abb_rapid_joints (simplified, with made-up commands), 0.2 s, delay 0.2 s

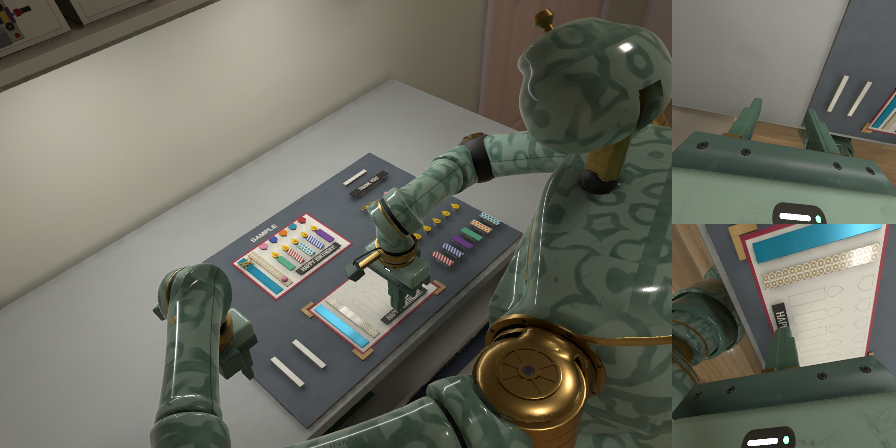R joints 66 21 -75 117 112 -134 63, 369 -46 37, 0 0 -100, 96 -27 0, 0. L joints 96 53 -90 104 121 -106 69, 493 270 110, 0 0 -100, -26 -96 0, 60. Torso joints 286. Base. Camera 35 591 893, 43 -60 -67, -85 -51 -8
T_ROB_R: MoveAbsJ [65.6,20.8,-74.5,117.1,111.6,-133.6,63.2], v10, fine, tool0;
T_ROB_R: g_MoveTo 0.0;
T_ROB_L: MoveAbsJ [96.0,53.3,-90.2,104.0,120.9,-106.0,69.0], v10, fine, tool0;
T_ROB_L: g_MoveTo 59.8;
Set_torso [285.8];
Set_base [0.0,0.0,0.0];

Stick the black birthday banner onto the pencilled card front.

T_ROB_R: MoveAbsJ [64.8,17.1,-75.1,112.9,108.9,-132.7,61.8], v100, fine, tool0;
T_ROB_R: g_MoveTo 0.4;
Set_base [0.1,0.1,0.0];
